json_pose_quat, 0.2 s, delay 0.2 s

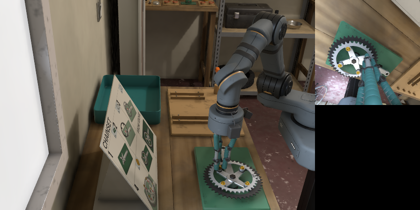R 429 207 73, 0 1 -100, 96 -29 -1, 16. Base. Camera 652 1112 799, -2 -87 -49, -100 1 2
{"arm": {"position": [0.429, 0.207, 0.073], "rotation": [0.004, -0.802, -0.597, -0.001], "gripper": 0.016}, "base": [0.000, 0.000, 0.000]}

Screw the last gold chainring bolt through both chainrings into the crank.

{"arm": {"position": [0.428, 0.207, 0.073], "rotation": [0.000, -0.478, -0.878, -0.002]}}
